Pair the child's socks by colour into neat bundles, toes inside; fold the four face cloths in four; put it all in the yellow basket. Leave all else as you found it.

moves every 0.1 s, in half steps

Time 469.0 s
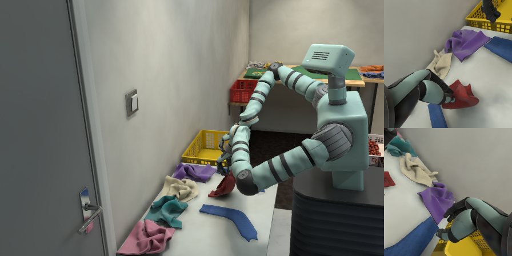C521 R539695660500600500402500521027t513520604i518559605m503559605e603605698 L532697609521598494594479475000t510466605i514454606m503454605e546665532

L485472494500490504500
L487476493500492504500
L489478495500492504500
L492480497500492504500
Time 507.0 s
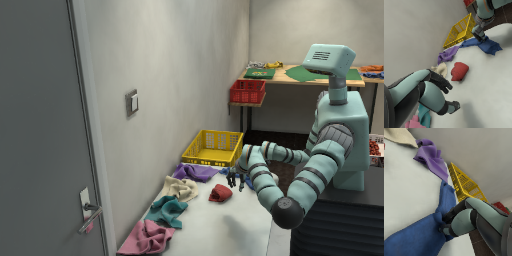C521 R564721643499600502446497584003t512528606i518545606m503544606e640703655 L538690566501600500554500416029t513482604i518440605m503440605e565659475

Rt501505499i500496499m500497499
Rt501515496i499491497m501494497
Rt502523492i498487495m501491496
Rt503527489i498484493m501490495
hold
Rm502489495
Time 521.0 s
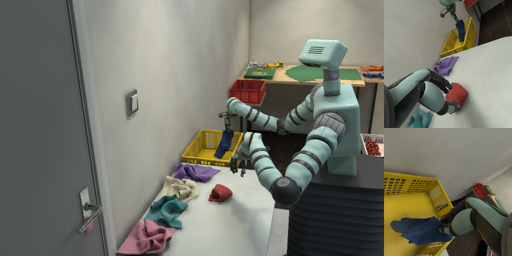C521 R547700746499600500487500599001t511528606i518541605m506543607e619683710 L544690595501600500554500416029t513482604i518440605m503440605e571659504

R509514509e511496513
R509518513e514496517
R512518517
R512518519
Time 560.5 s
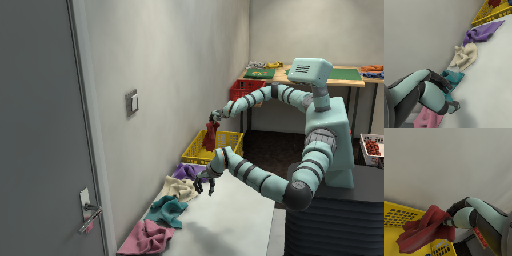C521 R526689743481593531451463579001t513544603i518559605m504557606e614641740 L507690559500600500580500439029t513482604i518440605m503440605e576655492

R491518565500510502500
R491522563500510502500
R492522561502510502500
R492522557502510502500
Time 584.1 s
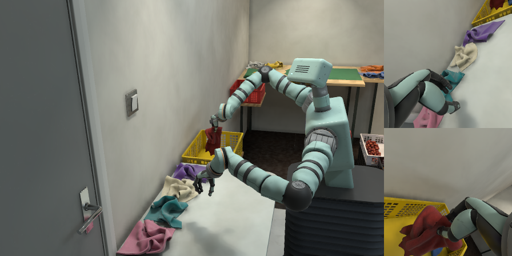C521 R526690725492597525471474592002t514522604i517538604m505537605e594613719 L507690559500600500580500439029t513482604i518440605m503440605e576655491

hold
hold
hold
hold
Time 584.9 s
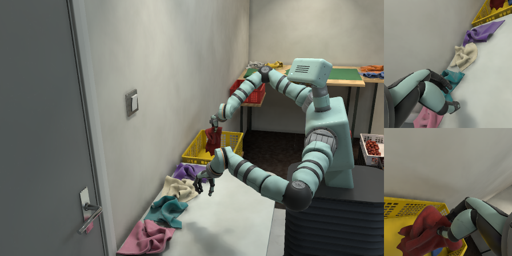C521 R526690725492597525471474592002t514522604i517538604m505537605e594613719 L507690559500600500580500439029t513482604i518440605m503440605e576655491

hold
hold
hold
hold
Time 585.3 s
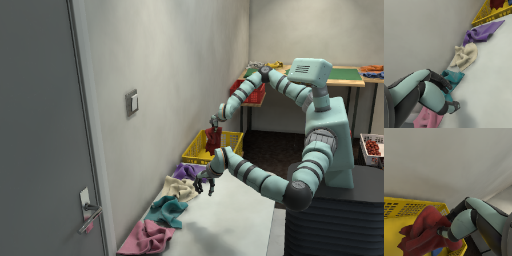C521 R526690725492597525471474592002t514522604i517538604m505537605e594613719 L507690559500600500580500439029t513482604i518440605m503440605e576655491

hold
hold
hold
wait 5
L504496502500502500500
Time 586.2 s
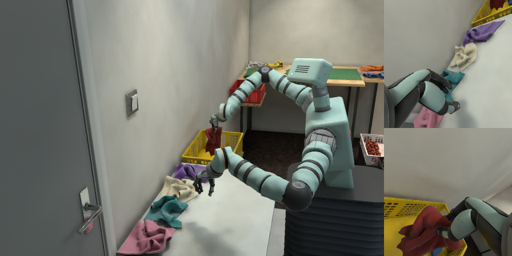C521 R526690725492597525471474592002t514522604i517538604m505537605e594613719 L507690559500600500580500439029t513482604i518440605m503440605e576655491

R504488500500496500500 L504496502500506500500
R504478498502494500500 L502496502500512500500
R505470493502492502500 L504496504500518500500
R507464489502490502500 L504498504500522502500
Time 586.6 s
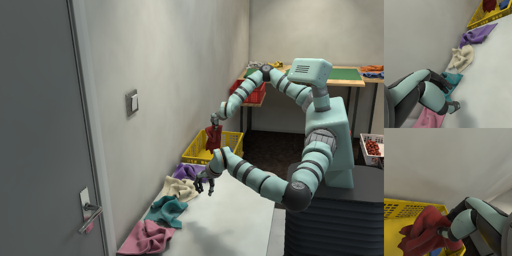C521 R526686724490596525467473590002t514522604i517538604m505537605e596611720 L507690559501600500574500432029t513482604i518440605m503440605e576656492

R506460485502486502500 L504496504500526502500
R506456481502484502500 L505496506500528500500
R508456477504486502500 L503496506500528500500
R507460475504486502500 L505496506500530500500
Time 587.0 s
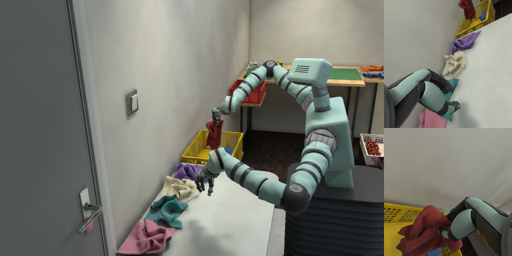C521 R527677720486595526457470585002t514523604i517538604m505537605e601606721 L508690560500600500558500418029t513482604i518440605m503440605e574659493

R505464473502486502500 L505496506500530500500
R505468469502486502500 L502498504500530500500e482520516
R507472467504486502500 L502496504500530500500
R507478467504484502500 L504496504500528500500
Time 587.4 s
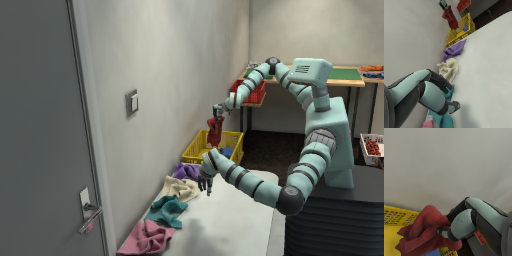C521 R527670713482594527449467579002t514523604i517538604m505537605e603603720 L508690561500600500537500407029t513482604i518440605m503440605e571662496

R506486465502484502500 L504496502500526502500
R508490465502484502500 L502496502500522502500
R508494463500480500500 L502496502500512500500
R506496459500474500500
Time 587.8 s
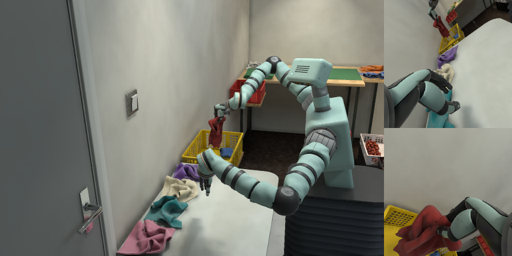C521 R528668704478594526438466571002t514523604i517538604m505537605e604602720 L508690561500600501522501402029t513482604i518440605m503440605e569663498

R505498455500474500500
R507498451498474500500e498498496
R506498445498474500500 L502498500
R504498441500474500500
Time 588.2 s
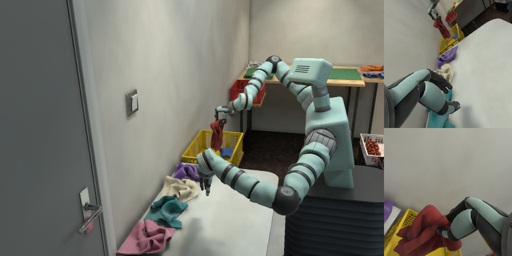C521 R529668693473594521425466557002t515523604i517538604m505537605e604601719 L508690561500600500522500402029t513482604i518440605m503440605e569663498

R504498439500474500500
R505498435498474500500
R505498431498474500500
R504496427500474500500
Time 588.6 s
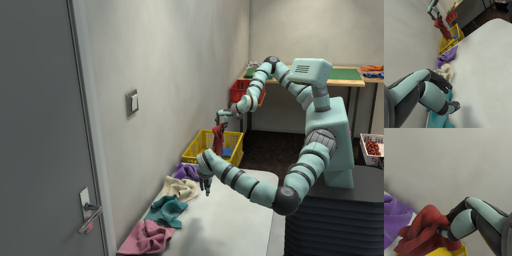C521 R529669678469594515415466541002t515523604i517538604m505537605e600601716 L508690561500600500522500402029t513482604i518440605m503440605e569663498

R504496425500474500500e477496472
R502498421498472500500e475500470
R501498417498472500500e473502469
R503496415498474500500
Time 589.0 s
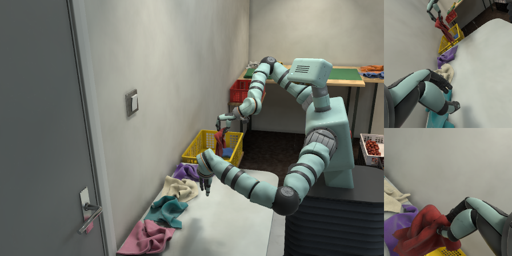C521 R529669659467594509409466523002t515523604i517538604m505536605e595600709 L508690561500600500522500402029t513482604i518440605m503440605e569663498

R503496411498474500500
R503498411500474500500
R503498415500476500500
R502496423498478500500e476506460
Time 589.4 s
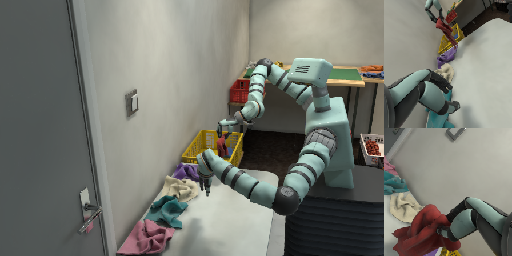C521 R528669639466594503406466505002t516523604i517538604m505536604e588601700 L508690561500600500522500402029t513482604i518440605m503440605e569663498

R502496439498482502500
R503496455498486502500
R503498476
hold
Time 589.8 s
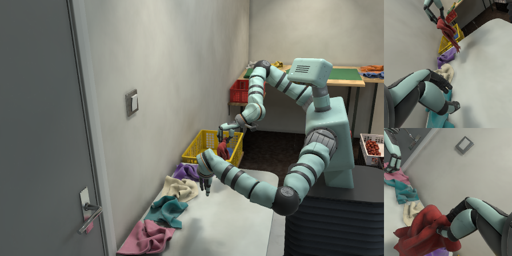C521 R528669628466594499406466496002t516523604i517538604m505536604e585601694 L508690561500600500522500402029t513482604i518440605m503440605e569663498

R502496502
hold
hold
hold
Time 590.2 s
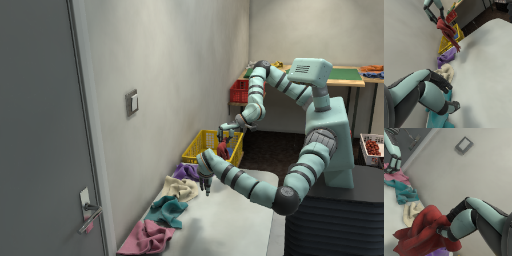C521 R528669628466594498406466496002t516523604i517538604m505536604e585602694 L508690561500600500522500402029t513482604i518440605m503440605e569663498

hold
hold
hold
hold
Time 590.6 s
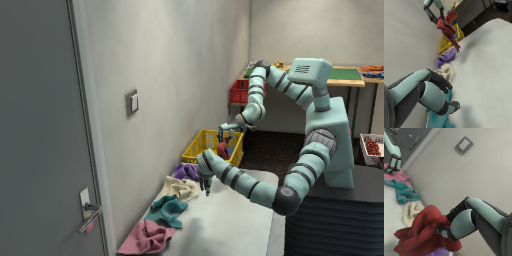C521 R528669628466594498406466496002t516523604i517538604m505536604e585602694 L508690561500600500522500402029t513482604i518440605m503440605e569663498

hold
hold
hold
hold
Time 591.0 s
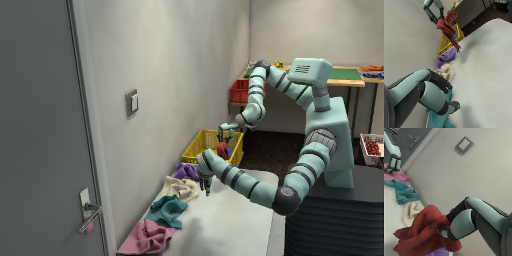C521 R528669629466594498406466496002t516523604i517538604m505536604e585602694 L508690561500600500522500402029t513482604i518440605m503440605e569663498

hold
hold
hold
hold
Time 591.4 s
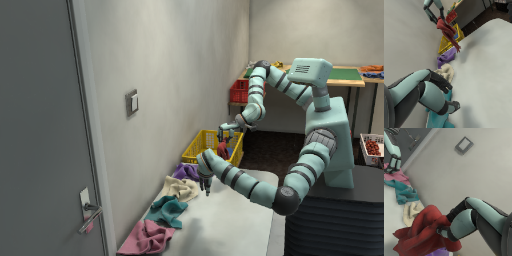C521 R528669629466594498406466496002t516523604i517538604m505536604e585602694 L508690561500600500522500402029t513482604i518440605m503440605e569663498

hold
hold
hold
hold
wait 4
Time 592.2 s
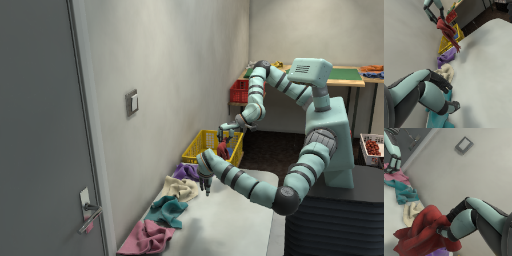C521 R528669629466594498406466496002t516523604i517538604m505536604e585602694 L508690561500600500522500402029t513482604i518440605m503440605e569663498

R496504500
R490514501
R486522501
R486526501
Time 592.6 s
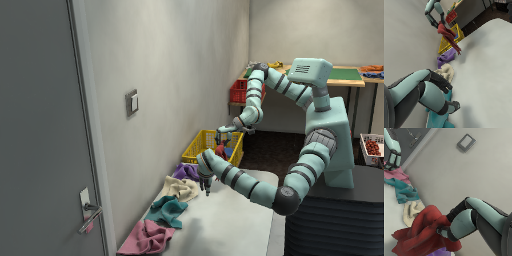C521 R525673628466594498406466496002t516523604i517538604m505536604e583604694 L508690561500600500522500402029t513482604i518440605m503440605e569663498

R490528501
R496530500
R504528502
R514524503e492516499
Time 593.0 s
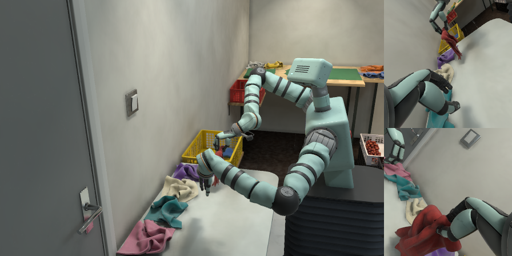C521 R524680628466594498406466496002t516523604i517538604m505536604e580610693 L508690561500600500522500402029t513482604i518440605m503440605e569663498

R528520503e496508498
R539518504e498504498
R541518504e496508500
R538520502e494512499
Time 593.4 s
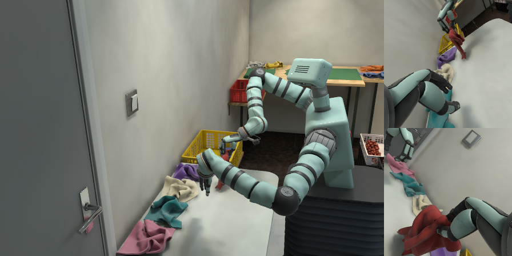C521 R532684629465594498406465496002t516523604i517538604m505536604e580611693 L508690561500600500522500402029t513482604i518440605m503440605e569663498

R534524502500500498500
R530526503501500494500
R526526503501500494500
R526528503500500496500
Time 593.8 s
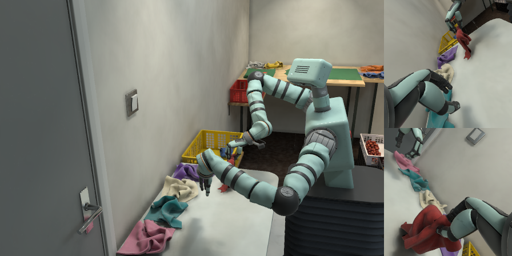C521 R538691629469595498405469496002t516523604i517538604m505536604e578614693 L508690561500600500522500402029t513482604i518440605m503440605e569663498

R526530501500500496500
R524530501501500494500
R524530501501500494500
R524530501500500496500
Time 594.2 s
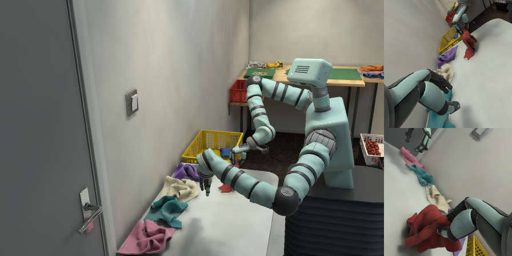C521 R543699629472596499404472496001t516523604i517538604m505536604e576619692 L508690561500600500522500402029t513482604i518440605m503440605e569663498

R524530501500500496500e491522495
R524528503499498494500e495518490
R526528503499500494500
R526530503502500496500
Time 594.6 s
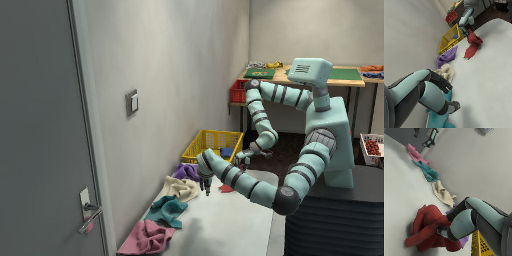C521 R549706630476597499403476496001t516523604i517538604m505536604e574623690 L508690561500600500522500402029t513482604i518440605m503440605e569663498

R524530501502500496500
R524528501499500494500
R524528503499500494500e495538509
R526530503e496552515
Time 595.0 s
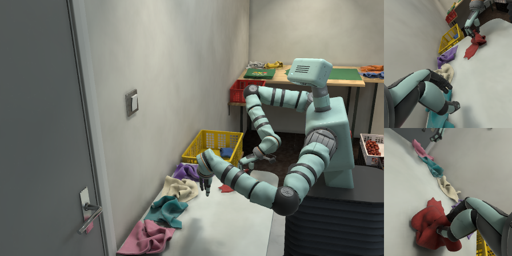C521 R554713630480598499402480495001t516523604i517538604m505536604e573630690 L508690561500600500522500402029t513482604i518440605m503440605e569663498

R524528501500500496500e497546510
R520522502500500496500e501544512
R516518502e501540514
R512512501500500498500e503530512
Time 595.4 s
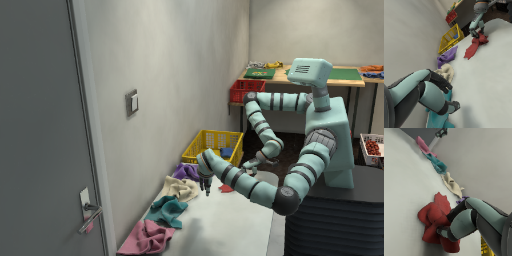C521 R558719630482598499402482495001t516523604i517538604m505536604e573640693 L508690561500600500522500402029t513482604i518440605m503440605e569663498

R508506501e503518506
hold
hold
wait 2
R504498502t499519494i499490495m499497498
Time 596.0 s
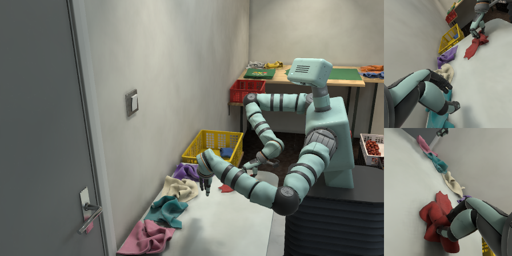C521 R558719630483598499402482496001t516523604i517538604m505536604e573642694 L508690561500600500522500402029t513482604i518440605m503440605e569663498

R506496501t498510498i501503500m499508501
Rt497499500i501517502m499519502
R504496500t497494500i500520501m500522501
R506496499t497491501i499520500m500517500
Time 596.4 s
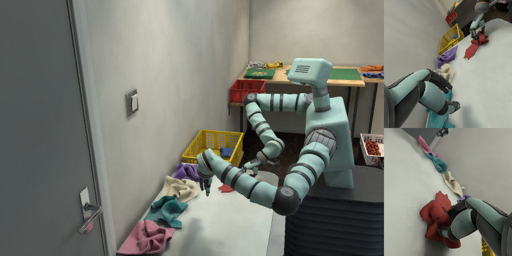C521 R559719630483598499402483496016t514523604i518552606m503552606e573642694 L508690561500600500522500402029t513482604i518440605m503440605e569663498

R506496501t499494500i499511499
R504496502i500504500
R504496502
R506494501i500499500
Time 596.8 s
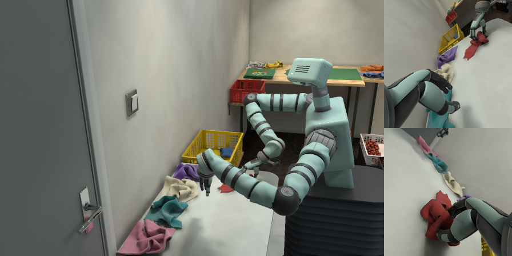C521 R559719630483598499402483496031t513517604i518562605m503561605e573642694 L508690561500600500522500402029t513482604i518440605m503440605e569663498

Ri500499500
hold
hold
hold
R506486501
